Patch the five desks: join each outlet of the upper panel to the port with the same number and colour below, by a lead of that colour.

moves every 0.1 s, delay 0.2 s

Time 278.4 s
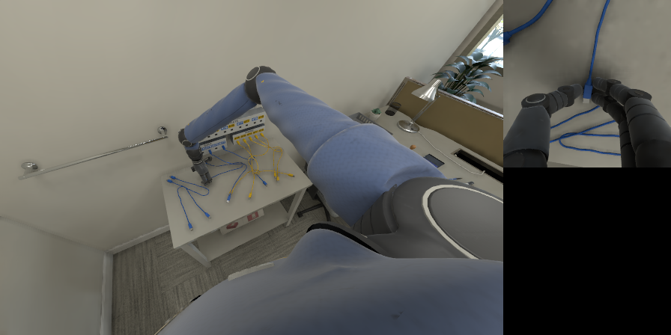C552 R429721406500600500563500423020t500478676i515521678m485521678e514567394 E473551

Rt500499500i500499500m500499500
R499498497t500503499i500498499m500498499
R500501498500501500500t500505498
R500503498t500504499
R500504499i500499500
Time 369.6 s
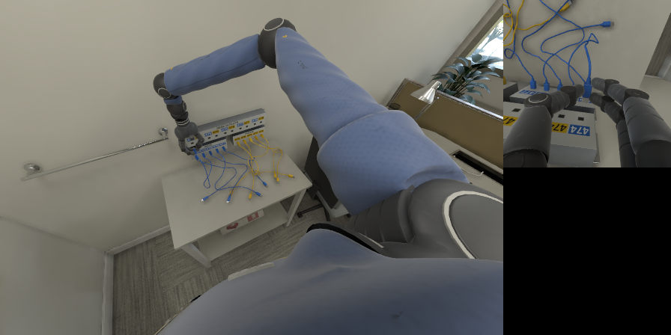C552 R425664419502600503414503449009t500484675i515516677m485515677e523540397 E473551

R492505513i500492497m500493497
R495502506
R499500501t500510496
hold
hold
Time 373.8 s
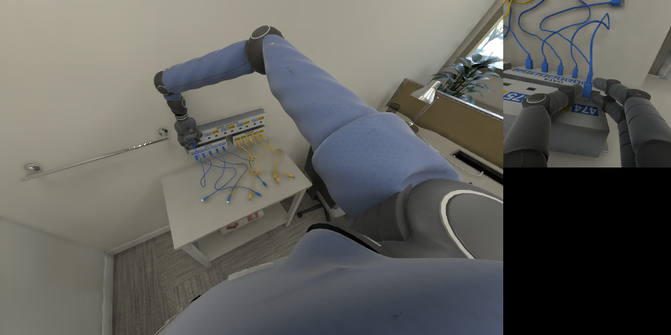C552 R420667429501600505420503440014t500481675i515519678m485518677e518540395 E473551

R506502490506485502500
R506502490507485502500
R506502490506486503500t500499501
R505501491505488503500
R503501494503493502500t500498501i500501500m500501500
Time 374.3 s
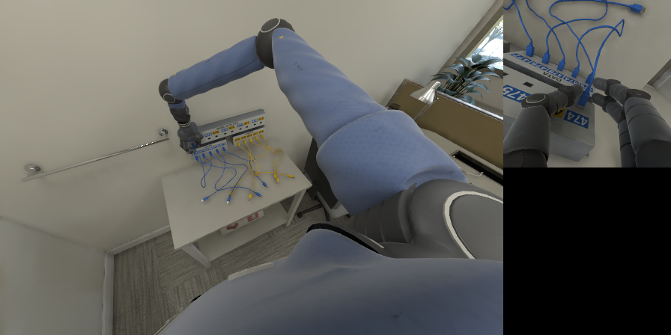C552 R423670425495599516438509422015t500481675i515519678m485519678e526538397 E473551

hold
R499499498500499500500
Ri500501500
hold
R500498499
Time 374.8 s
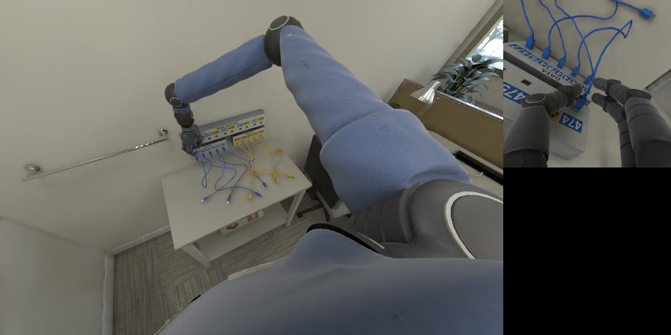C552 R424671424491598519445511417017t500480676i515520678m485519678e529538398 E473551

hold
hold
hold
hold
hold
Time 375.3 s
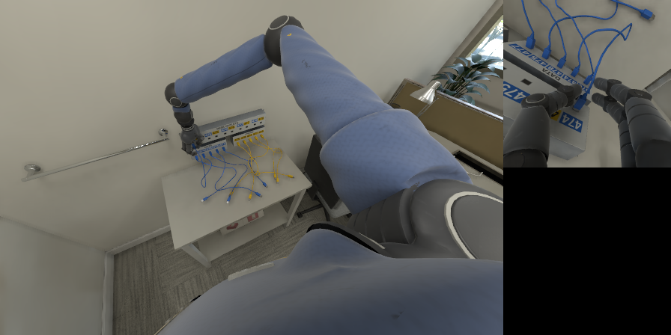C552 R424670424491598519445511417018t500479676i515520678m485520678e529538398 E473551

hold
hold
hold
hold
R500499499t500504500i500495500m500495500
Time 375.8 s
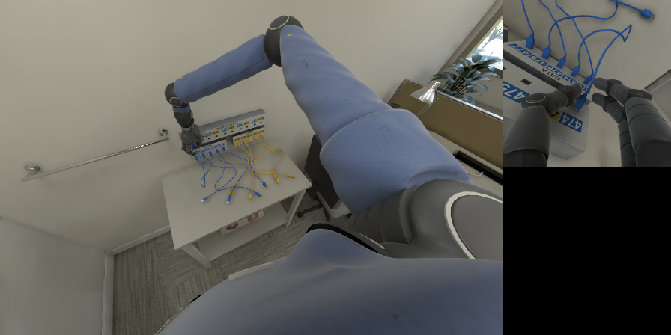C552 R424670424491598519445511417018t500479676i515520678m485520678e529538398 E473551

R501499500500501500500
Rm500495500
Rt500504501i500495500m500495500
Ri500495500m500495500
R499498499t500504500i500494500m500495500
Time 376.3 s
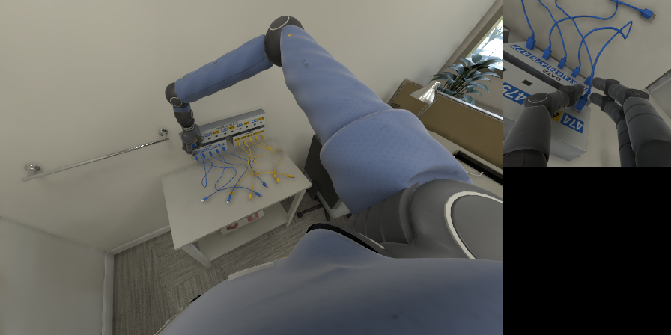C552 R424671424491598519445511417010t500483676i515517678m485515678e529538398 E473551

R496496499t500505500i500494500m500495500
R494495500t500503500i500493499m500498500
R493496502t500500499i500493499m500500499
R494497506t500499499i500492499
R494498509i500493499m500499499
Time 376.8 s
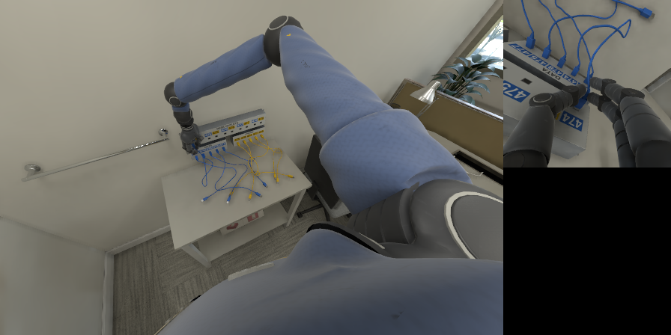C552 R423670424491598519445510417001t500488677i515512679m485511679e528538398 E473551

R494497511i500496499
R493497512t500511495i500488494m500488495
R493498511t500525487i500478488m500477489e491500498
R493499507t500536478i500471483m500467483
Ri500474485
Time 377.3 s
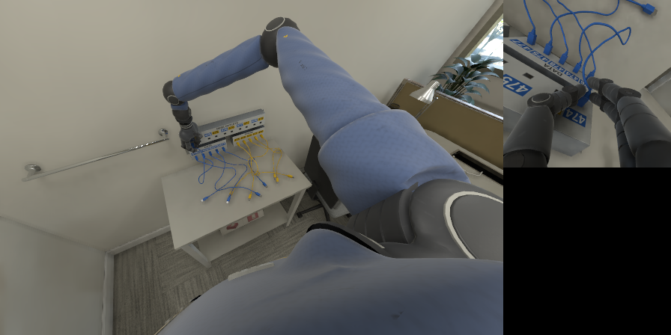C552 R421670428491598518445510417001t500487676i515506678m485515679e525538398 E473551

R493499504
R492500503t500532480i500479488
hold
hold
hold
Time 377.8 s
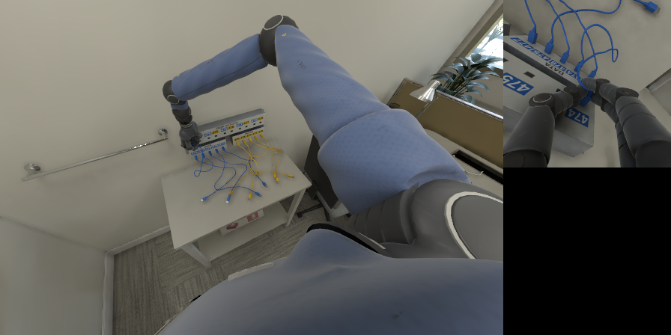C551 R421669429491598518444510417000t500490675i515500675m485516679e524538398 E473551

hold
hold
hold
hold
hold
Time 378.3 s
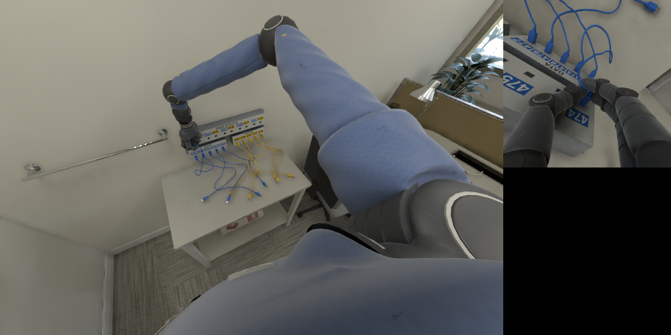C551 R421669429491598518444510417000t500490675i515500675m485516679e524538398 E473551

hold
hold
hold
hold
hold
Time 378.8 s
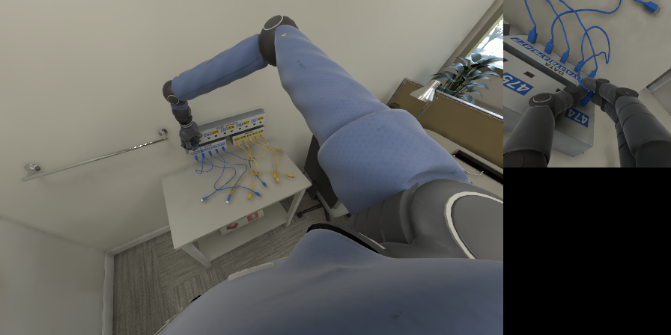C551 R421669429491598518444510417000t500490675i515500675m485516679e524538398 E473551

R492499503
R495498500t500527484i500484491m500471486
R499496498t500510494i500500498m500485493
R500490496t500492500i500517502m500501498
R502482493t500487502i500521503m500506499
R504473488t500486502i500522503m500507499
R507470482500499500500i500518502m500507500
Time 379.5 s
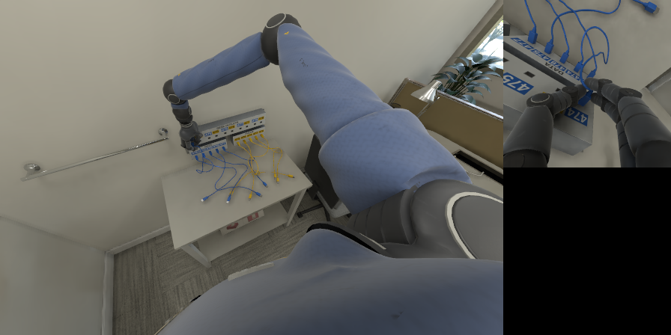C552 R423667427491598519445511417009t500483675i515512676m485518678e528535397 E473551

R511476473499495499500t500497500i500506500m500503500
R512485466498490499500i500499500e512487500
R511502461498483498500t500502500i500496500m500499500
R508516458497476497500
R506523459496469496500
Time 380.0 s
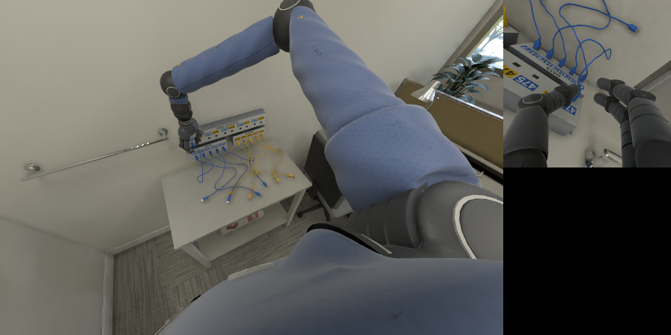C552 R427658413489598516457510410026t500475676i515524678m485523678e535528398 E473551

R506523461496464496500e496504500
R507524459496462495500
R507525457497463495500
R506525461498463495500
R506526465498464494500
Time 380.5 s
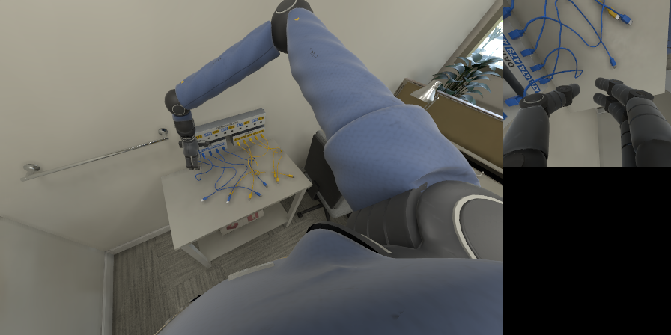C552 R431672392492600504520506402024t500476677i515523678m485523678e531530397 E473551

R505531467499468495500e471509495
R505537470500474496500
R503537480500482497500e480527498
R501535489500489498500e496542503
R501534496e509553506
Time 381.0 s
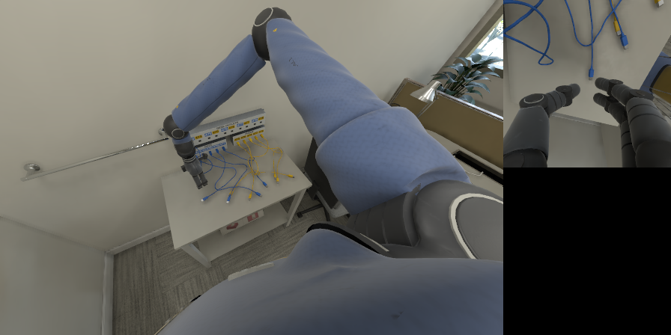C552 R434688377499600500565501424024t500476677i515523678m485523678e520533396 E473551

R502533497
R501532499e501536500
R498530498
R499529498
R500524498
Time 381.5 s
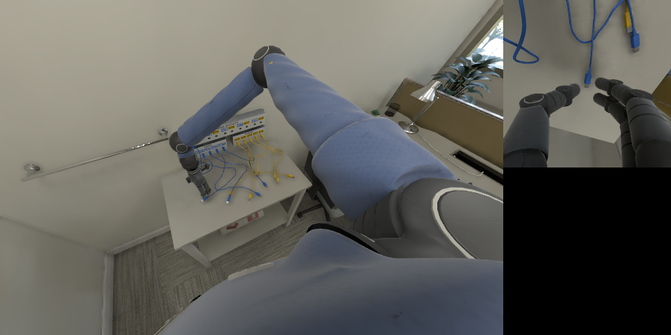C552 R434708375500600500570499429024t500476677i515523678m485523678e519558396 E473551

R500513499
R500503499
hold
hold
R501502497504500505500t500504500i500496500m500496500
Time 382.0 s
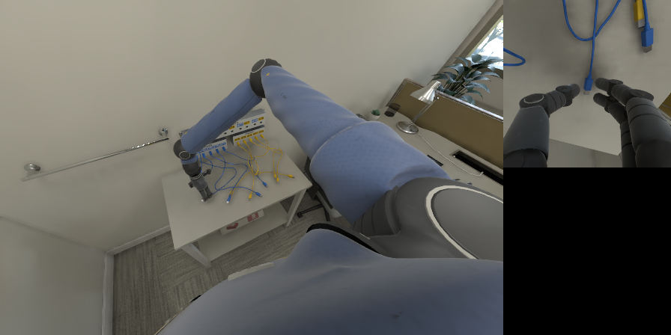C552 R435715375500600500570500428024t500476677i515523678m485523678e518563396 E473551

R502506494509500511500t500505500i500495500
R505509491513499517500t500505500i500495500m500496500
R506510489515499519500t500501500i500499500m500500501e551533506
R506510491513500516500t500504498i500497499m500497499e547537503
R504509494509501512500t500501500i500498500m500497500e531527500
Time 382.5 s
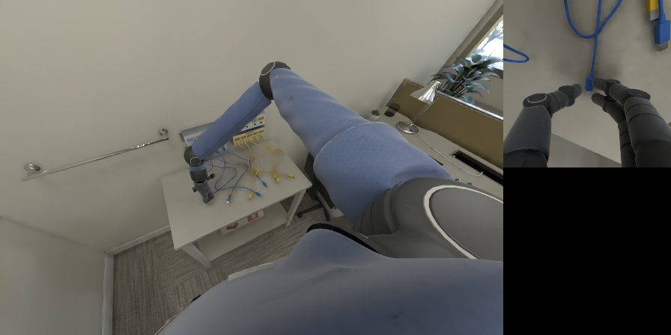C552 R436719373480597516568526431014t500481677i515518678m485519678e532569398 E473551

R500508496505500507500t500504499i500496499m500496499
R500511497t500508497i500493498m500494498
R498508500497500499500t500499500i500501500m500501500
R497504503493500495500t500497501i500502501m500501501
R496504505490500492500t500498502
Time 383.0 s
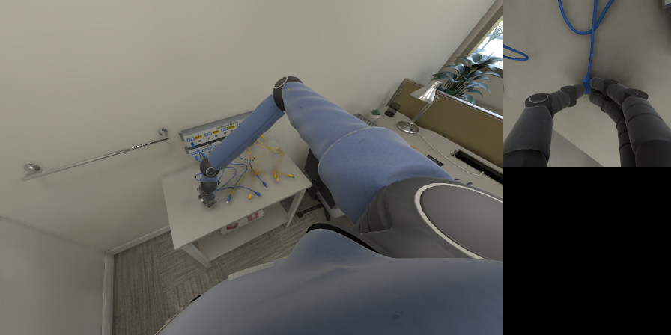C552 R436723373470593523564537433007t500484675i515513677m485514677e539577398 E473551

R494502505486500489500t500501500i500500501m500499500
R495505505483500486500t500504499i500499500m500497499
R496507503482500486500
R499507501488500491500t500503499i500498500
hold
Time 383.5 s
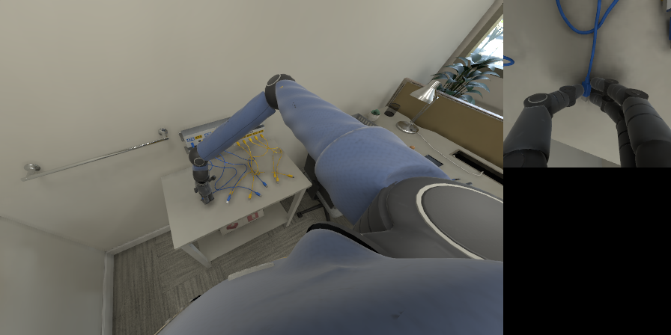C551 R434724375489599499569507428008t500484675i515515677m485514677e529575397 E473551

hold
R502505497499500499500
R501502497
R501502497
hold
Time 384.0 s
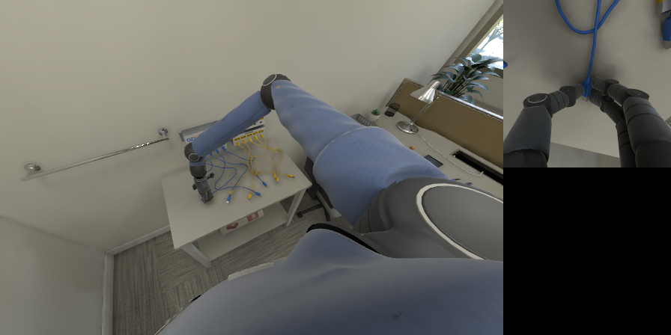C552 R434724375492600495569502427008t500484675i515516677m485514677e527575397 E473551

hold
Rt500501500i500499500
Rt500501500i500500499
Rt500498500i500502500m500502500
Rt500497500i500503500m500504500
Rt500496500i500504500m500505500
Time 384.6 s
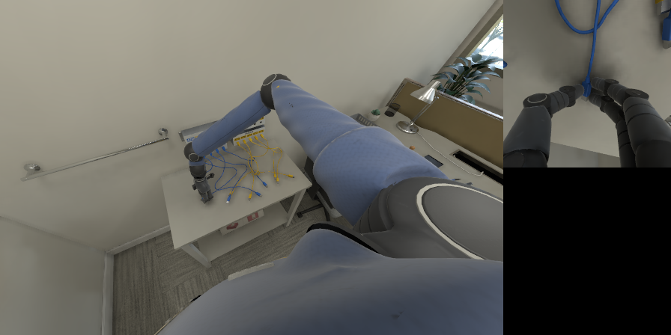C552 R434724375492600495569502427009t500483675i515516677m485514677e528575397 E473551

Ri500503500
Rt500498500i500504501
Ri500505502
Ri500506502
hold
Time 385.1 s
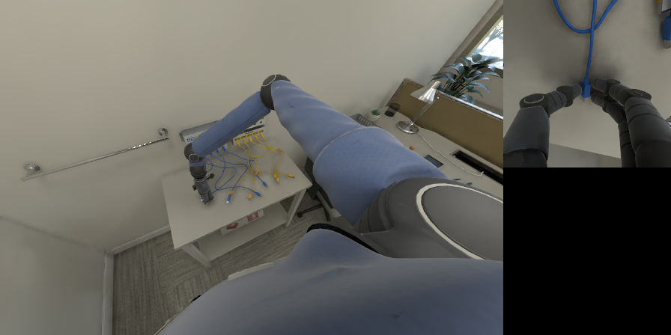C552 R434724375492600494569501427016t500479675i515517676m485519677e528575396 E473551

R500496499i500507502
R500490499t500501500i500507503
R500484499i500504501m500502500e501489502
R500480500t500499501i500499500m500503501
R500479499500500499500t500498501
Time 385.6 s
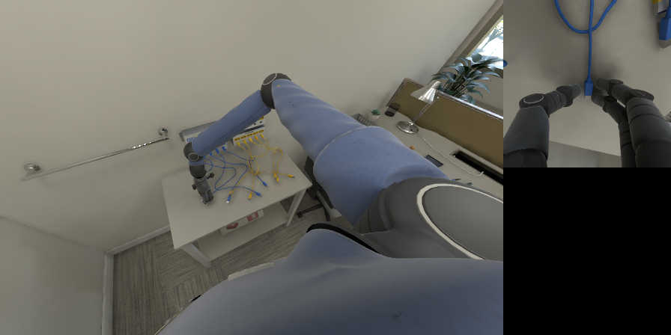C552 R434721374492600494569501427020t500479675i515524679m485519677e528572397 E473551

R500480499499500499500t500498501m500502501
R499485499t500498501
R500493498m500501500
R500498498
Rm500501500
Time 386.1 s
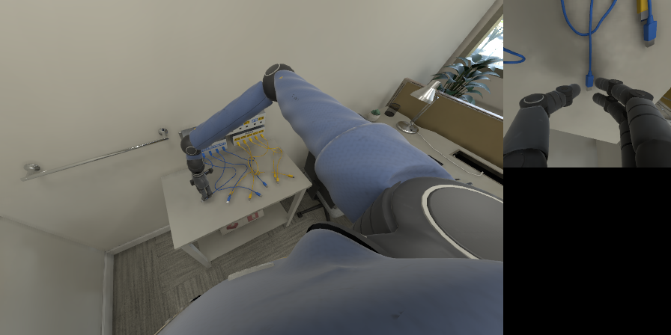C552 R434713375493600493569500427023t500476677i515523678m485522678e529567398 E473551

hold
R500504497502497498500t500501500i500499500m500499500
R500513495504493496500m500499500
R500520493505492495500
R500520494505493496500
R500518496
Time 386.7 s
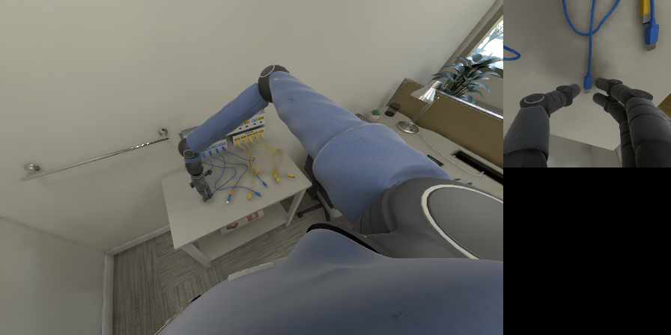C552 R434718373498600497574500433022t500477677i515522678m485521678e522569396 E473551

R500515498502498499500
R501511499e493507497
R500505499
hold
Rt500499500
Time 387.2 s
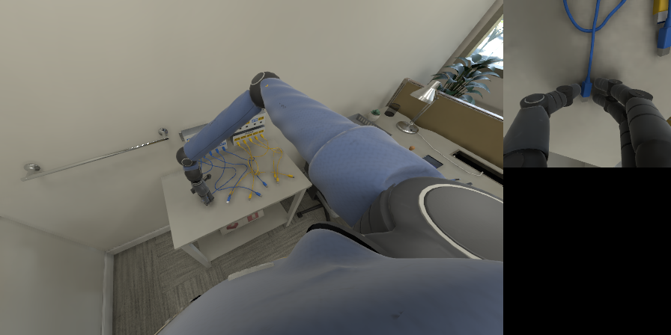C552 R434725373500600501577501436021t500478676i515521678m485521678e518572395 E473551

Rm500501500
R500501499t500499501
R500495499
R500493499m500501501
R501494500
R502497500
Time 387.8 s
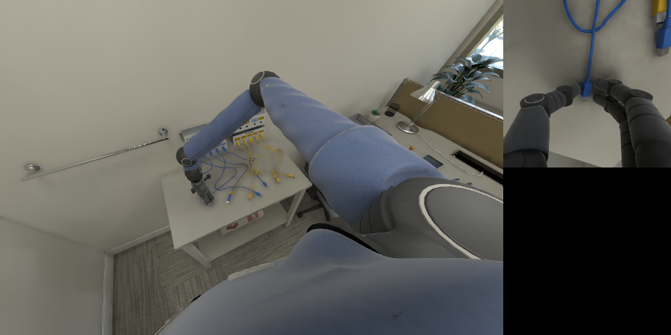C552 R435723373500600500577500436022t500477677i515522678m485522678e518571395 E473551

R501500500m500499500
R500503499
R499505499
R499504499
hold
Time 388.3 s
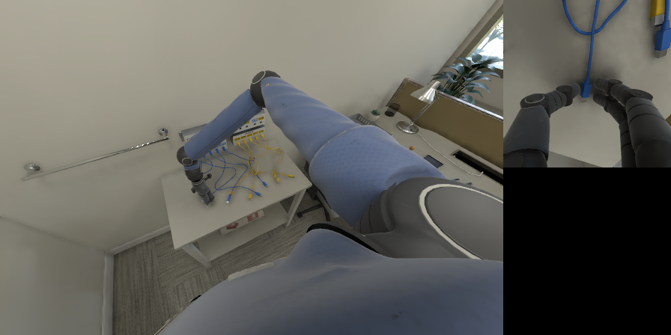C552 R435724373500600500577500436022t500477677i515522678m485522678e519572395 E473551

Rt500499500
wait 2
Rt500505500i500495500m500495500
hold
Ri500495500m500495500
Rt500505500i500495500m500495500
Rt500501500i500501500m500495500
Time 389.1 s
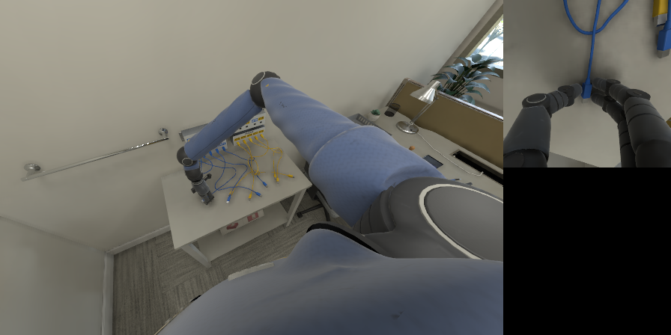C552 R435724374500600501577501436015t500480677i515518678m485517678e518572395 E473551

Ri500499500m500499500
Rt500504498i500497499m500498499
Rt500508497i500494498m500496498
Rt500510496i500493497m500494497
hold
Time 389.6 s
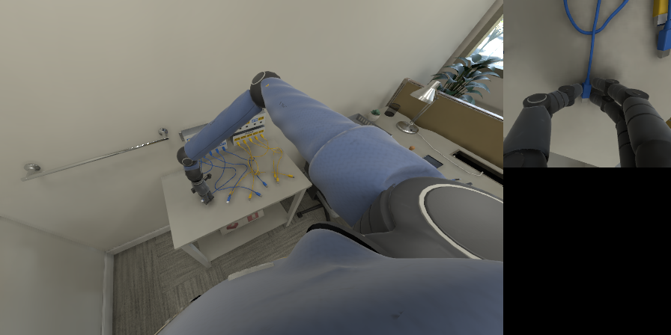C552 R435724374500600501577501436012t500481676i515516678m485515678e519572395 E473551

Ri500494498m500495498
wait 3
R501496498t500513495i500491497m500492497
R501491498t500517494i500488496m500489496
R500486499t500514494i500489496m500490496
R500486499t500510496i500492497m500492497
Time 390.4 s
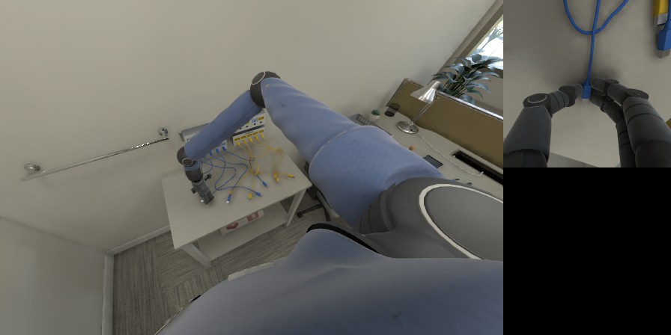C552 R435724373500600501577501436010t500482676i515516677m485514677e519571395 E473551

R500490498t500510496
R499496498
R499499499
hold
R500500499
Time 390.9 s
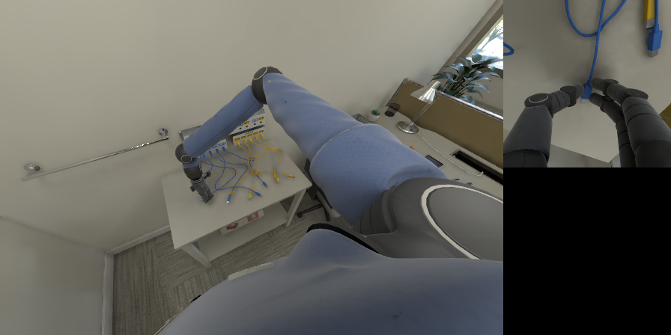C552 R435719373500600501577501436008t500484676i515515677m485514677e520569396 E473551

R500503498
R500507498
R500509499
R500508499
R499504499
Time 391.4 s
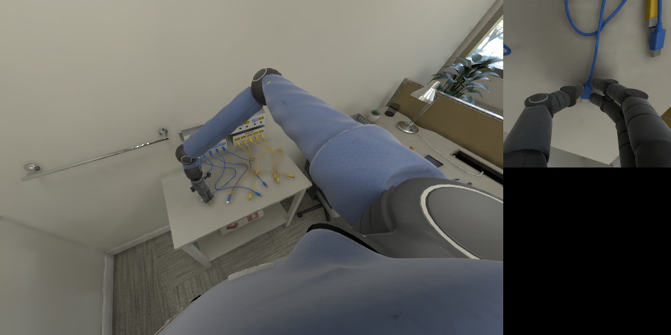C552 R435722373500600500577500436008t500484676i515515677m485514677e519571395 E473551

hold
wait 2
Rt500509497i500493498m500493498
Rt500502498i500499499m500499499
R500499499t500495500i500505500m500506500
Rt500493501i500507501m500508501
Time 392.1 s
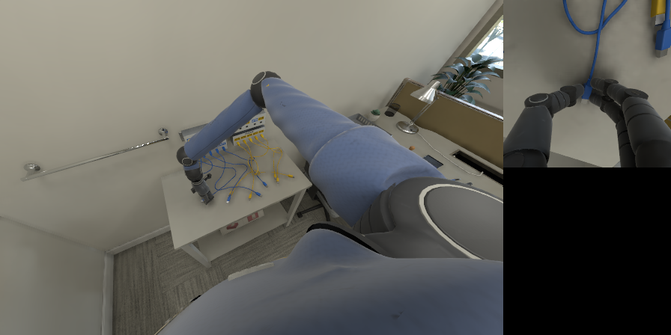C552 R435724373500600500577500436008t500484676i515515678m485515678e519572395 E473551

Rt500492501i500508501m500508501
Rt500495501i500504501m500504501
Rt500498500i500502500
hold
Rt500501500
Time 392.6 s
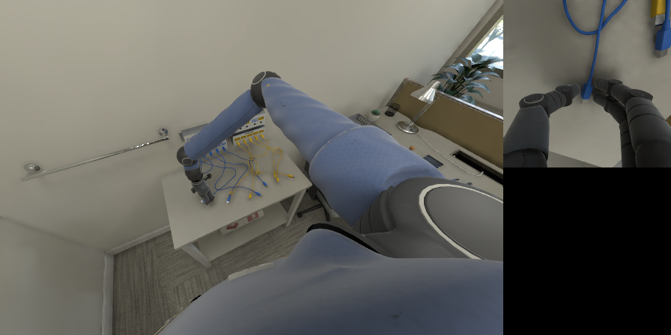C552 R435724373500600500577500436024t500475677i515523678m485523678e519572395 E473551

hold
R500495499
R500489499
R500483499499500501500e505488503
R500480499497500502500
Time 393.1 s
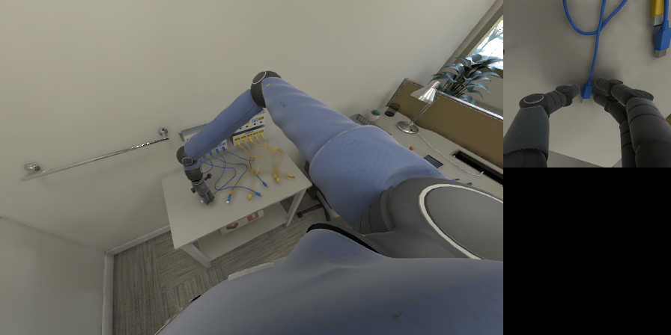C552 R435722373500600500577500436024t500476677i515523678m485523679e520571395 E473551

R500479499495500503500
R500480499495500504500
R500484500496500504500
hold
R499498499499500500500
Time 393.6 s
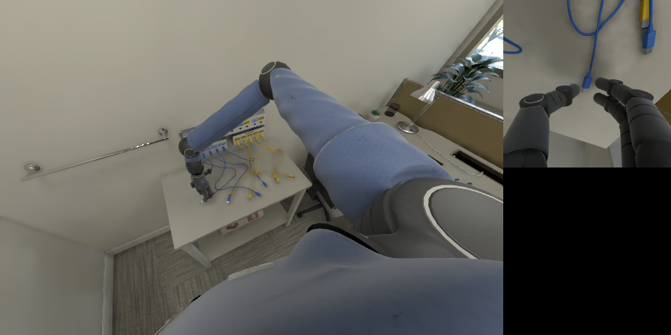C552 R435712373494600494577501436024t500476677i515523678m485523679e528565398 E473551

hold
hold
R501504496505502504500t500505500i500495500m500494500
R503509493510503509500
R505513490515504514500t500505500i500495500m500494500
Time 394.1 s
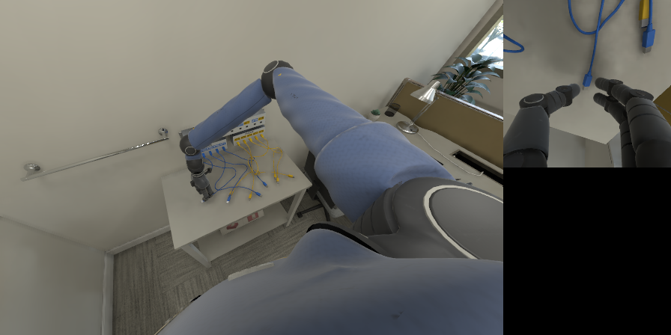C552 R435713373492600495576503435022t500477677i515522678m485522679e530566398 E473551

R504515490518505517500t500502499i500498499m500497499
R504514490516505514500t500507498i500495498m500494498e520524499
R502511493511504510500t500501500i500498500m500499500e514518499
R500511496506502505500
R500512498
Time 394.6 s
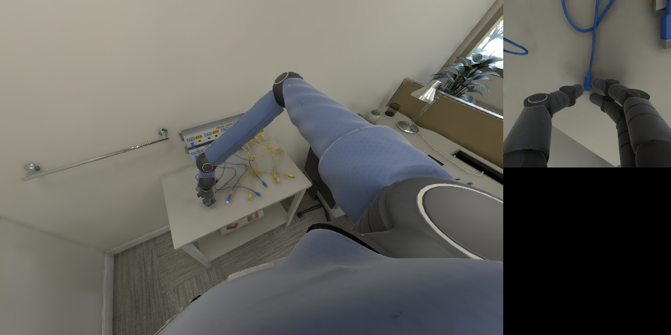C552 R436720370470593521567536435007t500485675i515515677m485514677e539575398 E473551

R497509501498500499500m500501500
R496504503494499495500
R495501505490499492500i500502501m500501500
R494502506486500489500i500503501
R495505505483500486500
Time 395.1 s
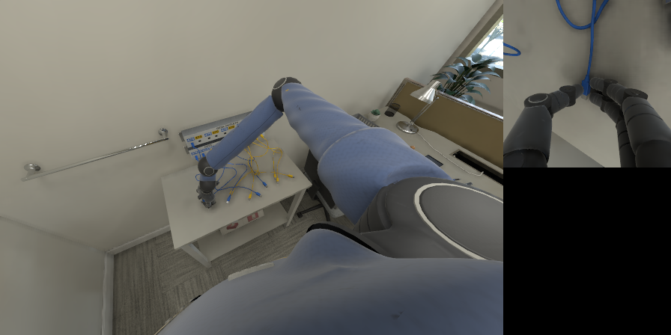C552 R435724371475595516569529433009t500483676i515514677m485516678e536577398 E473551

R496507504483500485500i500503502
R498507502488500490500t500499501
R500507499t500503499i500500501m500498499
Rt500506498i500498500m500495498
Rt500506498
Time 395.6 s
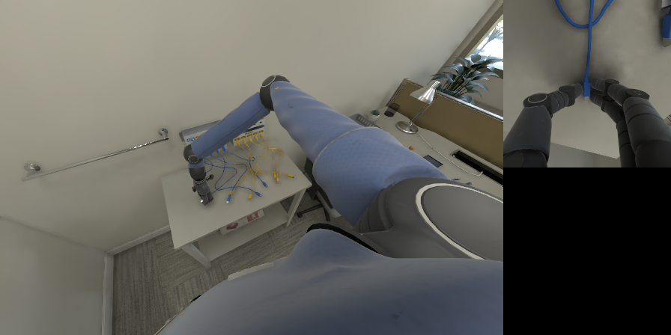C551 R434724373493600494571501430012t500481677i515516677m485516678e527576397 E473551

Rt500507498i500497500m500495499
Rm500495499
R501504498t500508497i500496499m500494498
R501502498t500509497
Ri500495499m500493497
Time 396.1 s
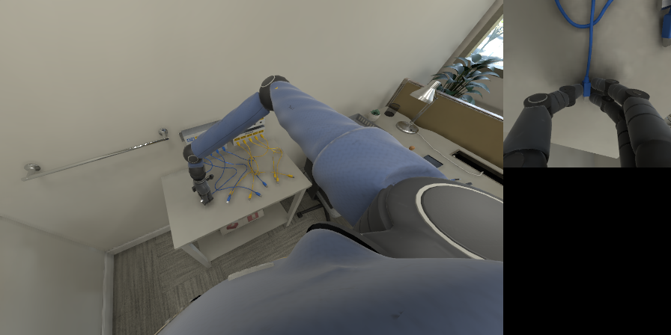C551 R434724373493600495571501430010t500482676i515515676m485515678e526576397 E473551

hold
R501501498m500494498
Ri500496499
Rt500508497
hold
